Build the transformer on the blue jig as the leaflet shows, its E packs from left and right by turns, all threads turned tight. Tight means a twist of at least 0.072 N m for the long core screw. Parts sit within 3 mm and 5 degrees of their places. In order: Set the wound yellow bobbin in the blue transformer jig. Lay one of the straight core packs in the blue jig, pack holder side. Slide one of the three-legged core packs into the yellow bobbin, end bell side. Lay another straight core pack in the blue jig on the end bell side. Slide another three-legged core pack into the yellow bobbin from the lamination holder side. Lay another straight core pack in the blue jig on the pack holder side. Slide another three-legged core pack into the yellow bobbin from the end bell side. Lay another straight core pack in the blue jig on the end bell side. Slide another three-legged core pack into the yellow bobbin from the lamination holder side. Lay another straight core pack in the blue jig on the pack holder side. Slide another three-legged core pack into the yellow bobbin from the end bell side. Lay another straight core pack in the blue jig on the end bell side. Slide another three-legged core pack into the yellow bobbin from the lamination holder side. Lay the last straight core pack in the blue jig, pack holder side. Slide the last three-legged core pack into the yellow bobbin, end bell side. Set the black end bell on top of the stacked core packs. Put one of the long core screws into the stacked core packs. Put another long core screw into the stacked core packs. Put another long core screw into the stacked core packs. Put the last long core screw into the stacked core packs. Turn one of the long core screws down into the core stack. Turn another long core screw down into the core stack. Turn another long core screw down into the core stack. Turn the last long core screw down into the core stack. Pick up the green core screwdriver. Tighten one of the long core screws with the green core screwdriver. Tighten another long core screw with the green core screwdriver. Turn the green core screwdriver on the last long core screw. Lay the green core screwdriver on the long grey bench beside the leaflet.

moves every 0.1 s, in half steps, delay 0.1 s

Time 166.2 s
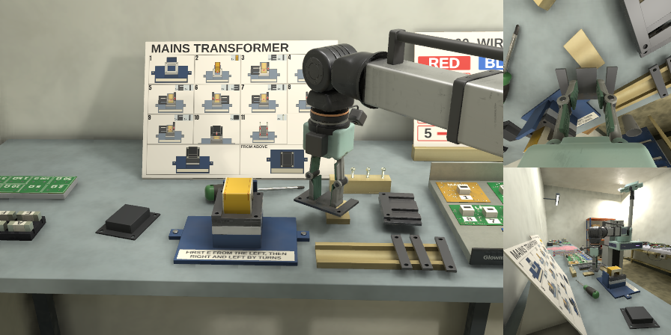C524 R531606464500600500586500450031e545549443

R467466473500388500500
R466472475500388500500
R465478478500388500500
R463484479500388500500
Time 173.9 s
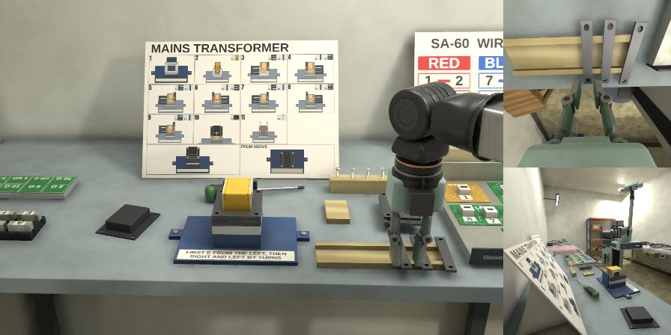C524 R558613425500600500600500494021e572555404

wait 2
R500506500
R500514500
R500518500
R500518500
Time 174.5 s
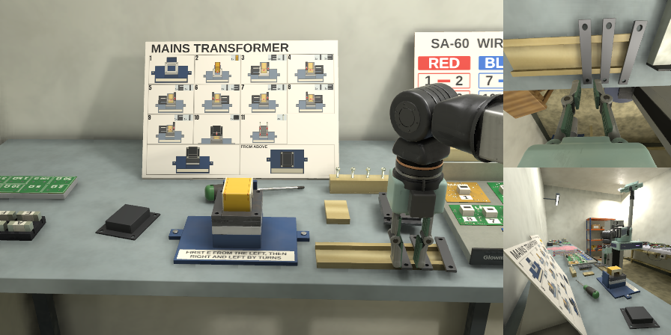C524 R558614425500600500600500494021e572556404

R500512500
hold
hold
R500500500500500500478
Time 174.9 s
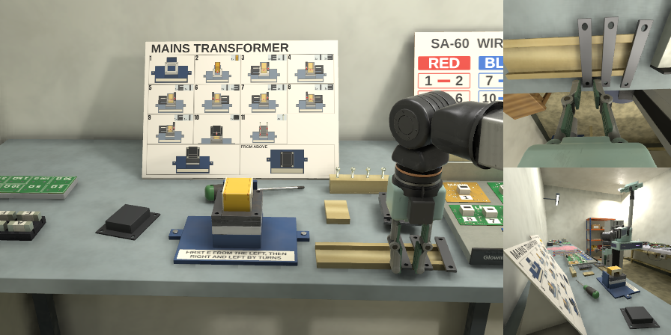C524 R558616425500600500600500494021e572557404

hold
hold
hold
hold
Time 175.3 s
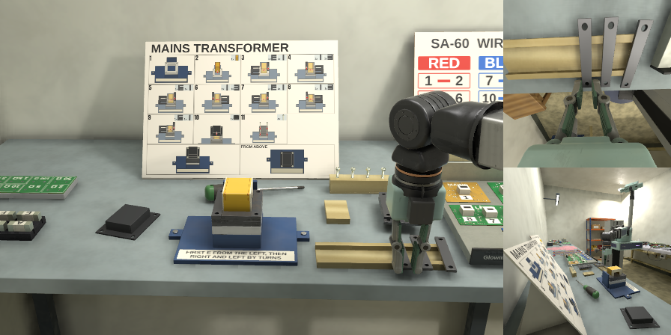C524 R558616425500600500600500494015e572557404

hold
R477492508
R450480516
R409458529
R380438539
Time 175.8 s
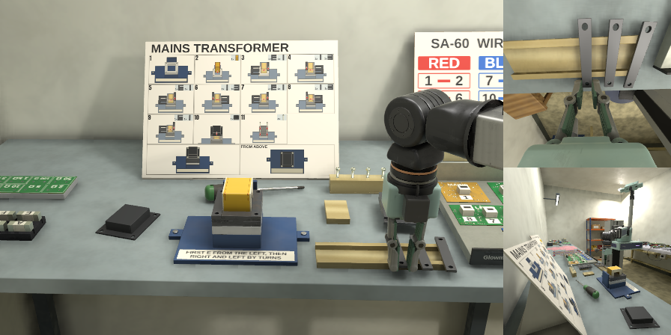C524 R553614426500600500600500494015e566555407

R358426544
R348426547
R346440548
R346458548
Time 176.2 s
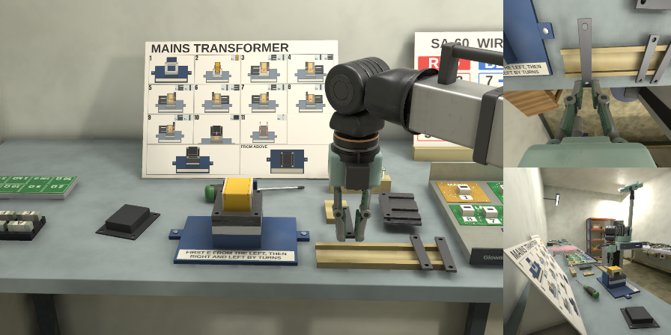C524 R530603434500600500600500494015e543545416

R354476546
R367490541
R403502531
R442508518
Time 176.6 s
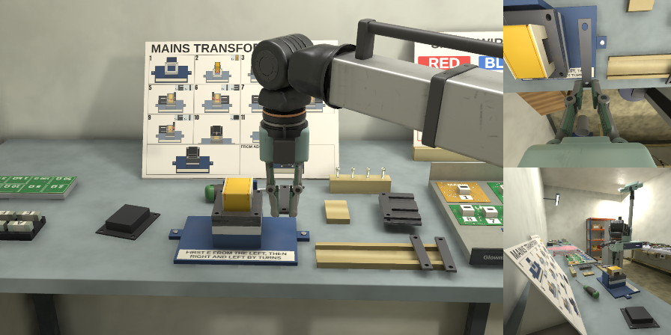C524 R509599440501600500600499494015e526543423

R473510508
hold
R498502501
hold
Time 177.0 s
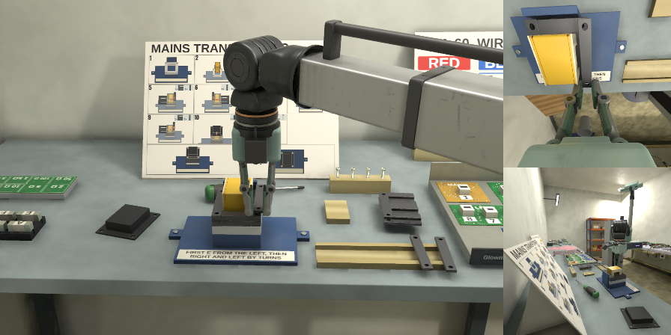C524 R501600443500600500600500494015e519544425

hold
R497502504
R494506506
R494508506
R495508503
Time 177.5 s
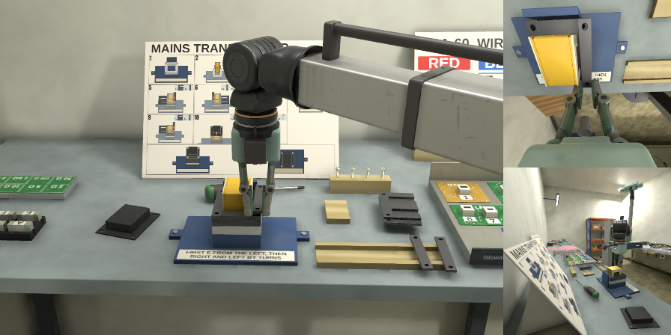C524 R501600443500600500600500494015e519544426

hold
R500504500
hold
hold
